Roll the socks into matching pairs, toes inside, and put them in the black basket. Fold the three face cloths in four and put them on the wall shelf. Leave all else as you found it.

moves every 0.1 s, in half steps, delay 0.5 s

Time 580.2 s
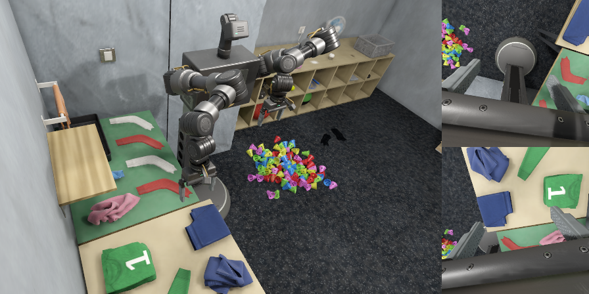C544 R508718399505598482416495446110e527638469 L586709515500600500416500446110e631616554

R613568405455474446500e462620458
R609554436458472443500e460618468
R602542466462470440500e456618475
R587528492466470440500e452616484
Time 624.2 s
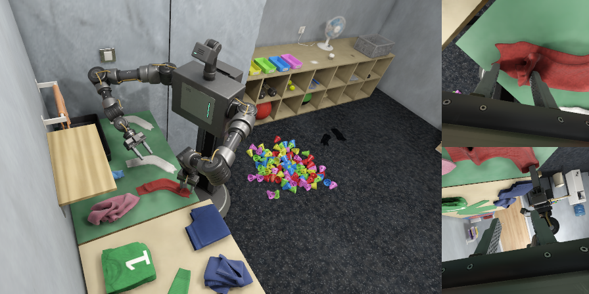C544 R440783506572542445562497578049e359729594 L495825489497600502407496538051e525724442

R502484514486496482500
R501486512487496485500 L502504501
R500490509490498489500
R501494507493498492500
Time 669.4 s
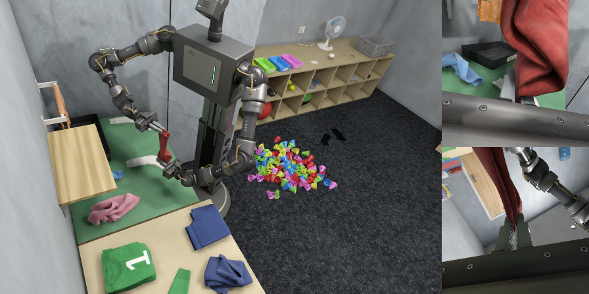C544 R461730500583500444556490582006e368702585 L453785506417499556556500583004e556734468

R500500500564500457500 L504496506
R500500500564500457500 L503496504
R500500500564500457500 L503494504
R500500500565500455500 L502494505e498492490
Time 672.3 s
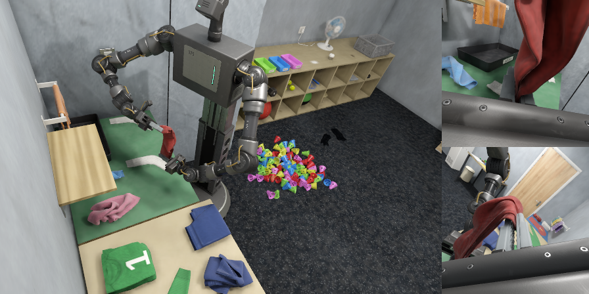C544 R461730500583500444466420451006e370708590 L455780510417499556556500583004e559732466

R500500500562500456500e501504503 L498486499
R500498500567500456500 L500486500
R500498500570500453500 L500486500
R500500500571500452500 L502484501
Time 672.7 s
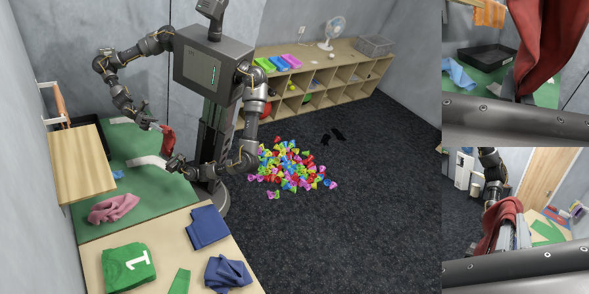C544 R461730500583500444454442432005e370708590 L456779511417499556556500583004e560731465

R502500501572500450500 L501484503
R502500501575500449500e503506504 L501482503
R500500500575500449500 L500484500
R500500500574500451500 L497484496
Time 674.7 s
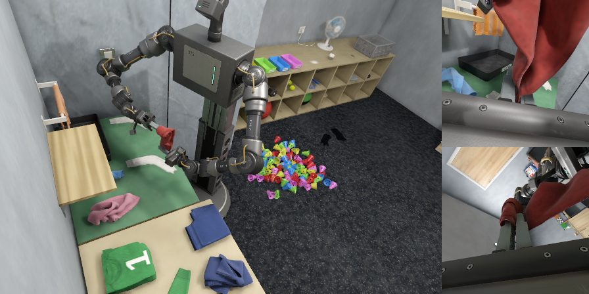C544 R461730500583500444529585543005e373715595 L455766510417499556556500583004e563725459

hold
hold
hold
L496500494494500504500
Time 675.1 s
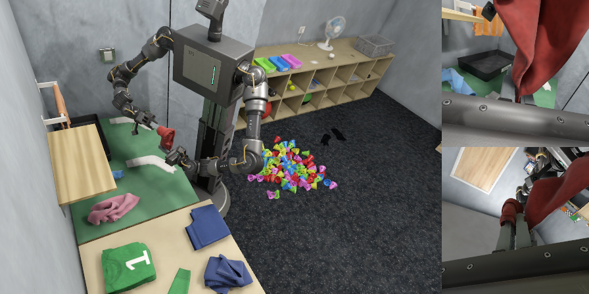C544 R461730500583500444535578552004e385730600 L455765511417499556556500583004e563725459

R502500501 L489500486487500509500
L485498480482500514500
L482498476482502516500
L481494475481502518500
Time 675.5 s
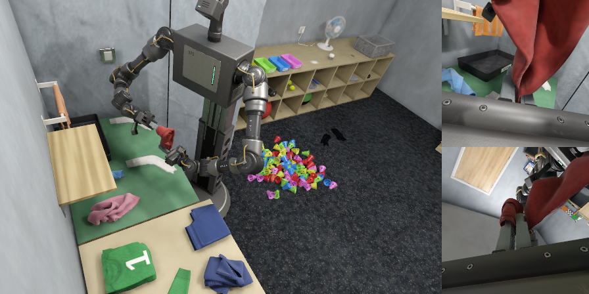C544 R461730500583500444536577553004e386731601 L455765511417499556556500583004e563725459

L479494475481500518500
L480492473478500518500
L479490470475500519500
L477486469475502521500
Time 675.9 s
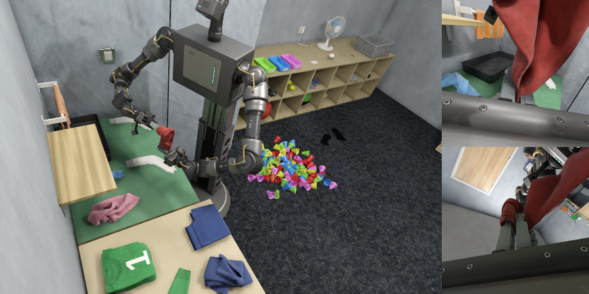C544 R461730501583500444536577553004e386731601 L454765509417499556556509583004e562725458

L477484469474502523500e470482488
L477480469471502524500
L477476469471502524500
L476472471471502524500
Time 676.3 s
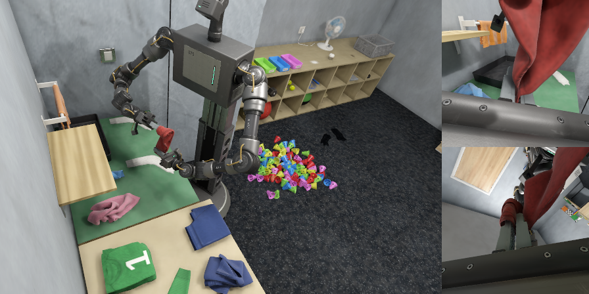C544 R461730500583500444536577553004e386731601 L450764503418496557554527580004e558724458

L478470472471502524500
L478468472468502525500
L481468475468504525500
L482466478468504527500
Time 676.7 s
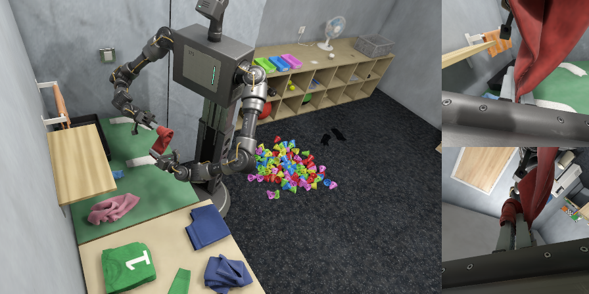C544 R461730500583500444536577553004e386731601 L445761497419495559549549572004e552720455

L484464482468504527500
L488462483468504525500
L489462486468504525500
L490460489467504524500
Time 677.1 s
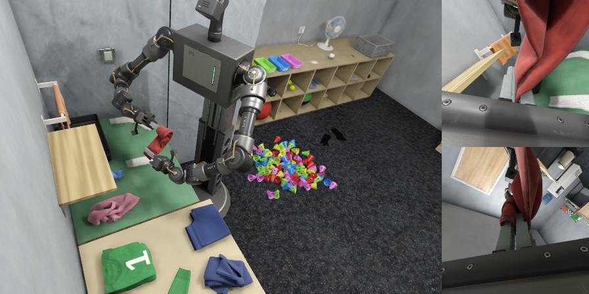C544 R461730500583500444536577553004e386731601 L440755491421493561540570559004e547716453

L491460491466504526500
L492460494467504524500
L494462495469504523500e484452482
L496460498469504523500
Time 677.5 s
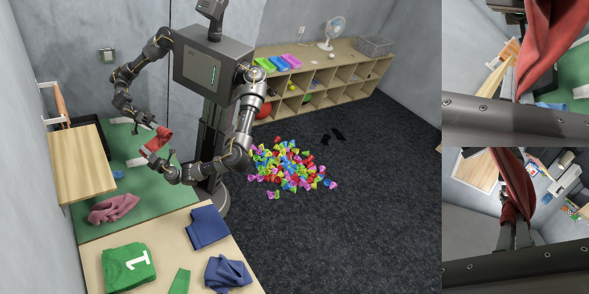C544 R461730500583500444536577553004e386731601 L437748487424494565527587540004e543710450

L497462501470504521500
L498464504468504521500
L500464504469504519500
L502466505471504520500
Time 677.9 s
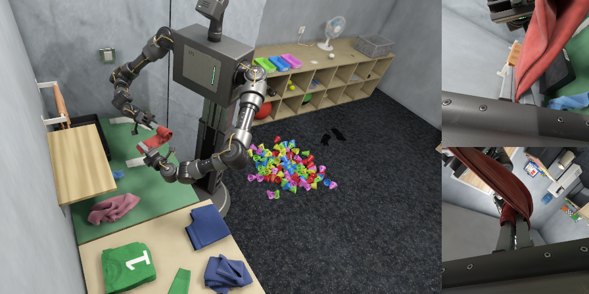C544 R461730500583500444536577553004e386731601 L435740485427496568512598519004e541702446

L504468506474504519500
L503470508475504517500
L505470509475504515500
L505474509476504513500
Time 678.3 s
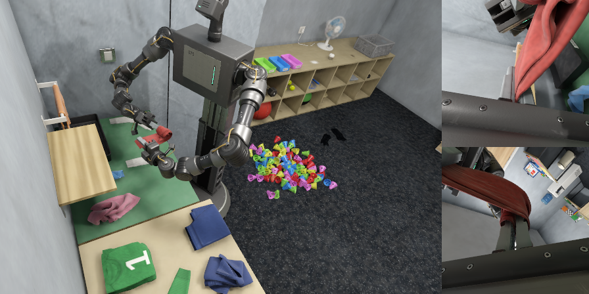C544 R461730500583500444536577553004e386731601 L435733485429499570499600500004e538693443

L505476509479502512500
L505480509482502511500e507474494
L506482507484502510500e509480495
L503488504490502507500e508492497
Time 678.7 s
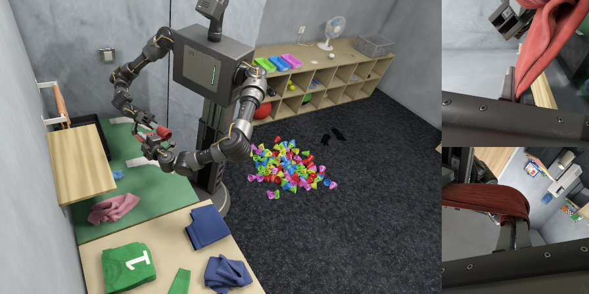C544 R461730500583500444536577553004e386731601 L435726487431505572485597479004e538684440

Le503498499
L498498499499500502500
hold
hold
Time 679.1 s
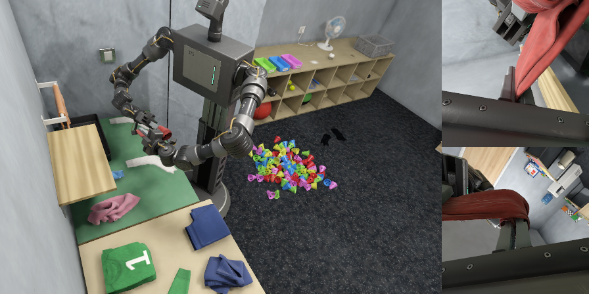C544 R461730500583500444536577553004e386731601 L436722489432510572476591465004e538676439

hold
hold
hold
hold
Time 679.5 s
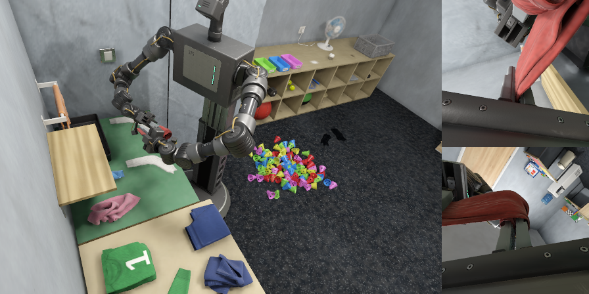C544 R461730500583500444536577553004e386731601 L437720490432511572473588461004e539675438

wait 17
L503492504494500504500
L506484507488498507500
L508478511483498512500
L510478511482498514500
L511478514480500515500e520484494
L511478514479498517500
L513478515476498518500
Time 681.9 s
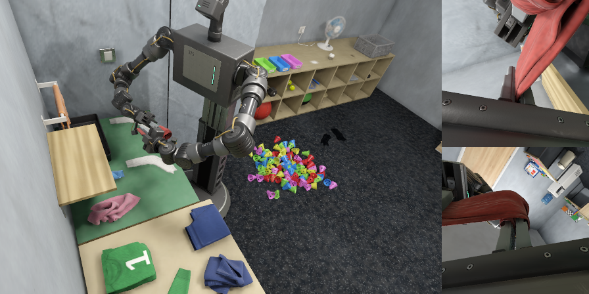C544 R461730500583500444536577553004e386731601 L437720490432511572472587460004e539675438

L513482515475498519500
L512484517474500519500e504468497
L514484518473500520500e501466498
L513484519472500522500e501470498
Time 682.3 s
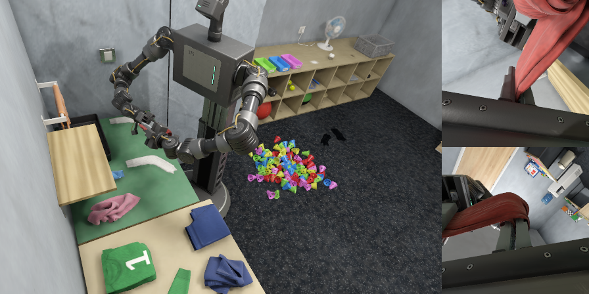C544 R461730500583500444536577553004e386731601 L439716492430514570466579449004e542670437

L515486520472498522500
L517488521471498524500
L520492523469500523500
L520494523469500523500
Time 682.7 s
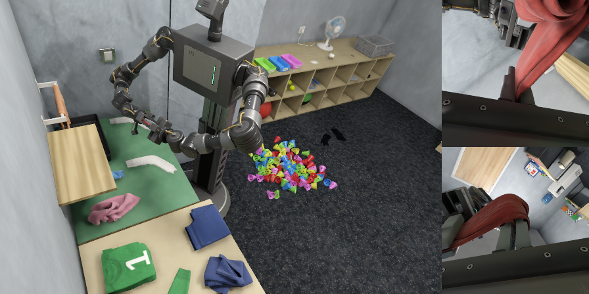C544 R461730500583500444536577553004e386731601 L441713495427517566457564437004e544666436

L518496522469500523500
L518500524469500523500e505506498
L518502524468500525500e501506498
L518504524468500525500
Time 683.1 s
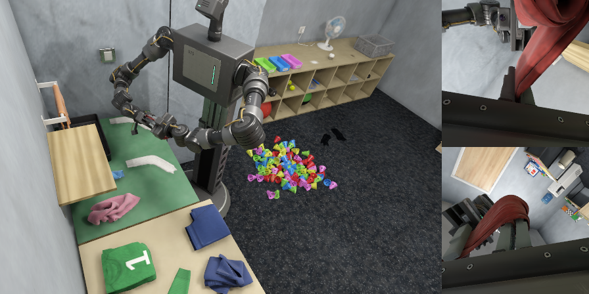C544 R461730500583500444536577553004e386730601 L444711499424518562450543425004e546662436

L518506522468500525500
L518508522469500523500
L517510521469500523500
L516512518469500523500
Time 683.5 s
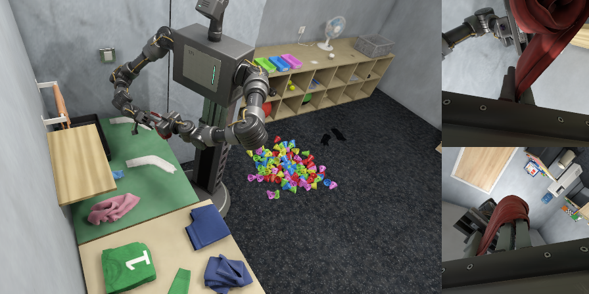C544 R461730501583499444536577553004e386731601 L448710504421519558445518419004e547662436

L514514518469500523500e504530500
L513514515470502521500
L511514514472502522500
L510514511473500520500
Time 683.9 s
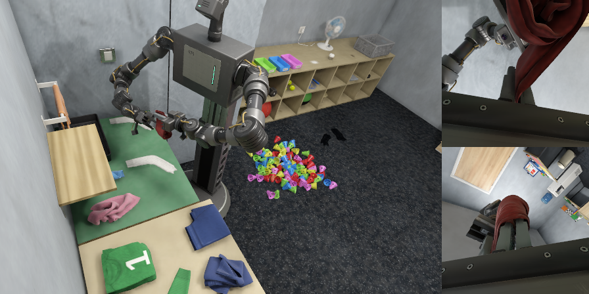C544 R461730501583500444536577553004e386731601 L452712508417517554444490418004e548666436

L508512511475500519500
L509510509476502518500
L508510506476502518500e503520504
L506512505477502516500
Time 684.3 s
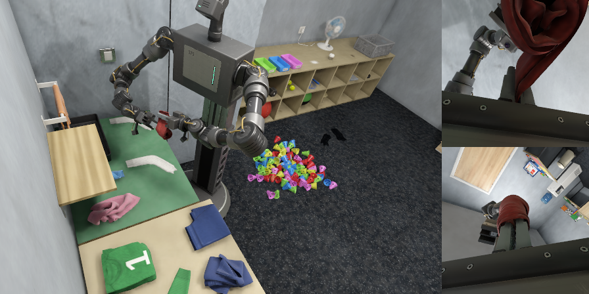C544 R461730501583500444536577553004e386731601 L454715511415515551448465422004e549672436

L504510506480502515500e494514504
L503510508486502511500e461490504
L503508504487502509500e428458504
L502504501e437456504
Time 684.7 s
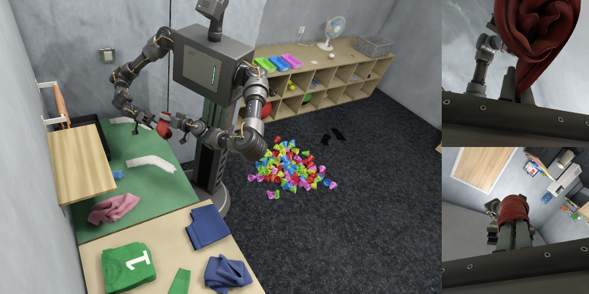C544 R461730501583500444536577553004e386731601 L456717513413512549453445431004e551678437

Le468476503
hold
hold
hold
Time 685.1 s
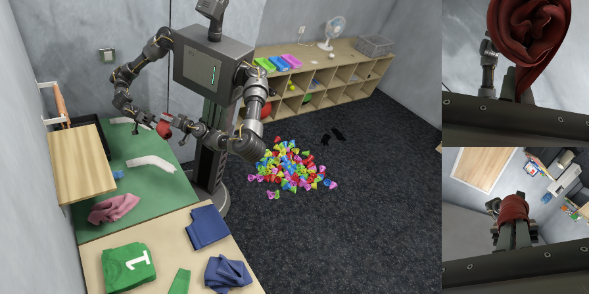C544 R461730501583500444536577553004e386731601 L457719514413510548459432439004e549680437

hold
hold
hold
hold
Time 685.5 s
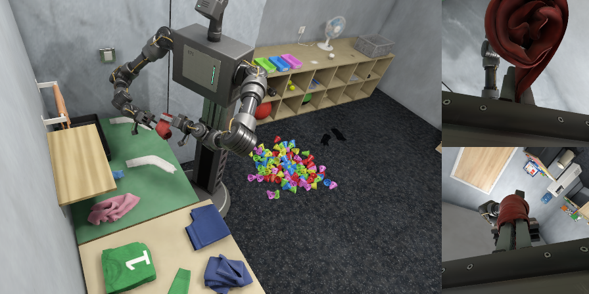C544 R461730501583500444536577553004e386731601 L456719514413510548460429442004e540674438

hold
hold
hold
L500502500
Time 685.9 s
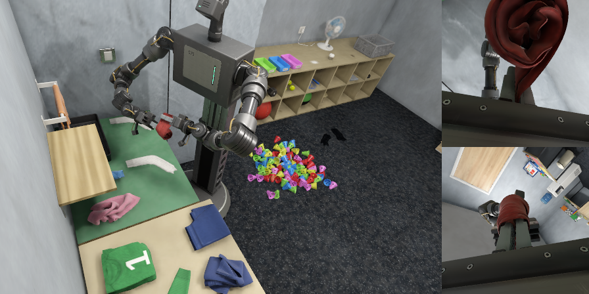C544 R461730501583500444536577553004e386731601 L457719514413510548460429442004e540674438

hold
hold
hold
hold
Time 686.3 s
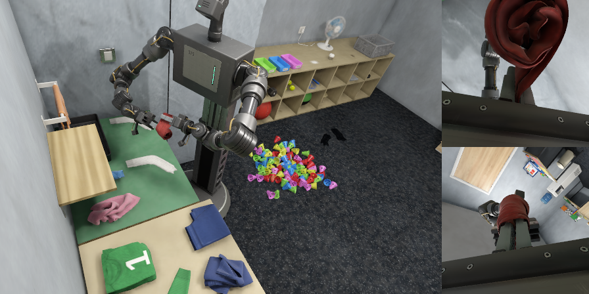C544 R461730501583500444536577553004e386731601 L457719514413510548460429442004e540674438

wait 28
L501500503503500499510e507506499
L503502504505498498500e514514498
L505502504510498493500e519514498
L505502504513500491500
L504504502512502493500e516508499
L504512502513504495500e520520500
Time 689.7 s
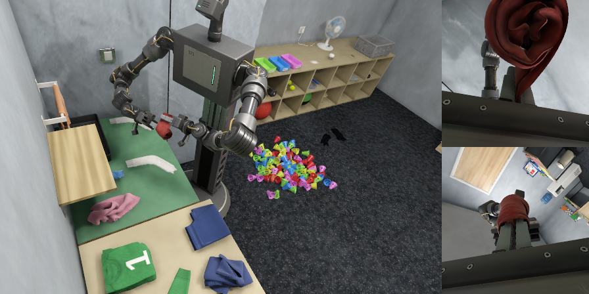C544 R461730501583500444536577553004e386731601 L457719514413510548460429442004e540674438

L505522503512504497500e528536502
L506528505514504498500e529546505
L508530506513506500500e534552507
L509528509513506501500e533552509
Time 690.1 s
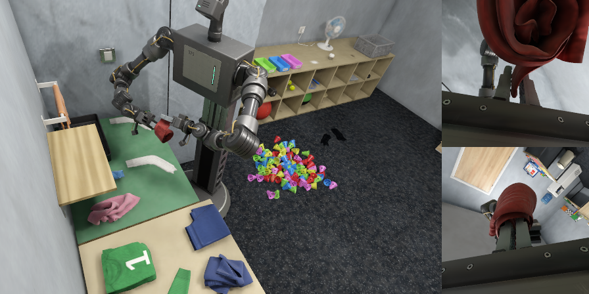C544 R461730501583500444536577553004e386731601 L457720515413510548458434438014e543677438

L513528510512506503500e534554512
L512526512512506503500e533554515
L507532508510506502500e530552516
L503534504506504501500e526546516
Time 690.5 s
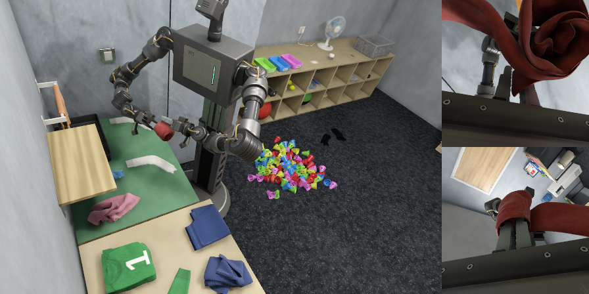C544 R461730500583500444536577553004e386731601 L458723515414507551455441433014e548683438

L499538497505502498500e521540516
L497538492
L501530489504500497500
R500500500 L507520490504500497500
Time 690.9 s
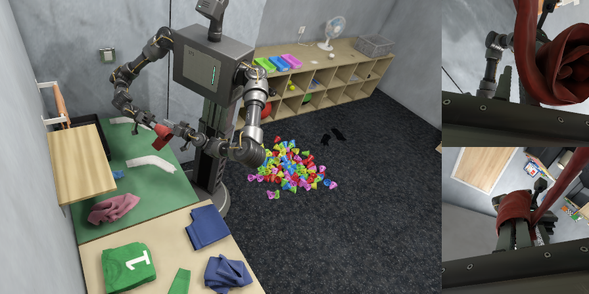C544 R461730500583500444536577553004e386731601 L460729517416502555453446430014e554693441

L520512485504500497500
L531508481504500497500
L540506477
L541504473503500499505
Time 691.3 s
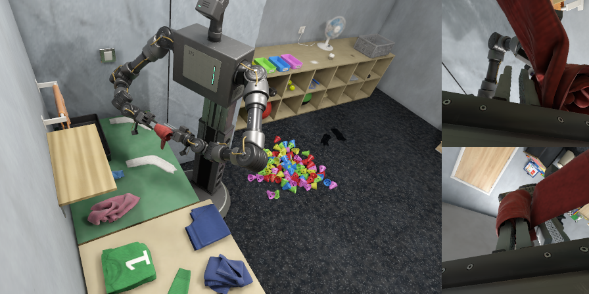C544 R461730500583500444536577553004e386731601 L460736517417500556452449429014e558702444

L539502472
L536500470501500498511
L530496468
L529494465500500500508
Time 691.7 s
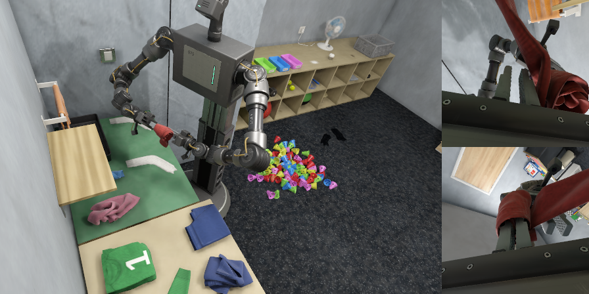C544 R461730500583500444536577553004e386731601 L464739514417500556451451428014e562702444

L523492469e545490503
L518490471500500500514e545496508
L506484474
L495476473500500500515
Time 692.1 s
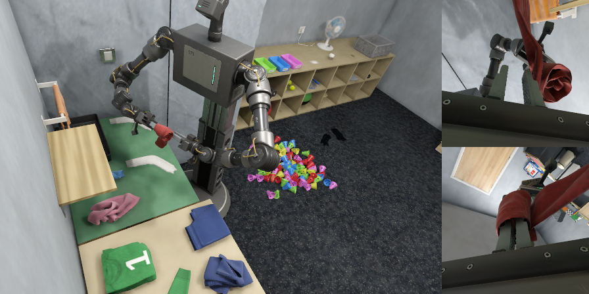C544 R461730500583500444536577553004e386731601 L472740508417500556450453427025e571699443

L481472469
L476470471500500500515
L476474476
L483482483
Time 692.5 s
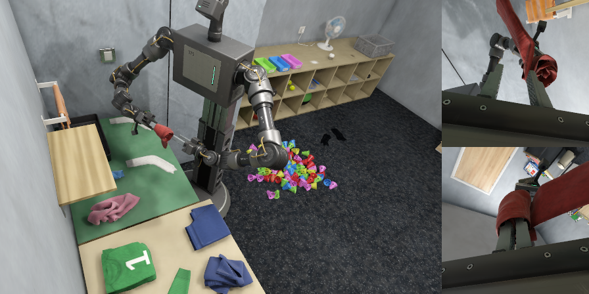C544 R461730500583500444536577553004e386731601 L476738502417500556450453427047e580696444

L492490489
L497496496
hold
hold
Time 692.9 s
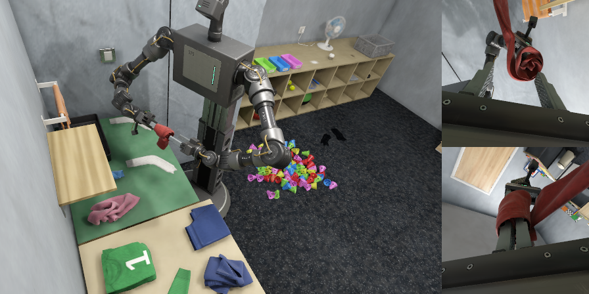C544 R461730500583500444536577553004e386731601 L474733496417500556450453427076e580693443

hold
hold
hold
hold
